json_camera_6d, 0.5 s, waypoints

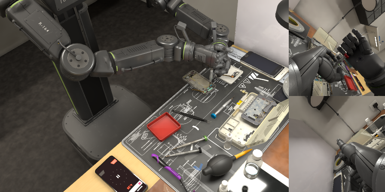R 270 -151 892, 94 -31 17, 34 69 -64, 0, tips 46 84 66, 19 39 48, 4 38 45, -10 35 39, -24 38 54. L 214 -82 940, -72 57 -40, -69 -49 53, 12, tips 14 -22 91, 14 -57 92, 5 -37 62, -8 -34 55, -18 -33 50. Base. Camera 763, -11 -65 -75
{"right": {"position": [0.270, -0.151, 0.892], "rotation": [-0.082, -0.653, -0.753, 0.342, 0.691, -0.637], "gripper": 0.000, "thumb": [0.046, 0.084, 0.066], "index": [0.019, 0.039, 0.048], "middle": [0.004, 0.038, 0.045], "ring": [-0.010, 0.035, 0.039], "little": [-0.024, 0.038, 0.054]}, "left": {"position": [0.214, -0.082, 0.940], "rotation": [-0.108, -0.652, -0.750, -0.689, -0.494, 0.530], "gripper": 0.012, "thumb": [0.014, -0.022, 0.091], "index": [0.014, -0.057, 0.092], "middle": [0.005, -0.037, 0.062], "ring": [-0.008, -0.034, 0.055], "little": [-0.018, -0.033, 0.050]}, "base": [0.000, 0.000, 0.000]}

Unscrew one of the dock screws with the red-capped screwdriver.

{"right": {"position": [0.271, -0.152, 0.894], "rotation": [-0.082, -0.653, -0.753, 0.342, 0.691, -0.637], "gripper": 0.000, "thumb": [0.046, 0.084, 0.066], "index": [0.019, 0.041, 0.047], "middle": [0.004, 0.040, 0.044], "ring": [-0.010, 0.037, 0.038], "little": [-0.024, 0.038, 0.053]}, "left": {"position": [0.214, -0.082, 0.940], "rotation": [-0.110, -0.652, -0.750, -0.689, -0.494, 0.530], "gripper": 0.012, "thumb": [0.014, -0.022, 0.091], "index": [0.014, -0.056, 0.091], "middle": [0.005, -0.037, 0.063], "ring": [-0.008, -0.034, 0.055], "little": [-0.018, -0.033, 0.049]}, "base": [0.000, 0.000, 0.000]}
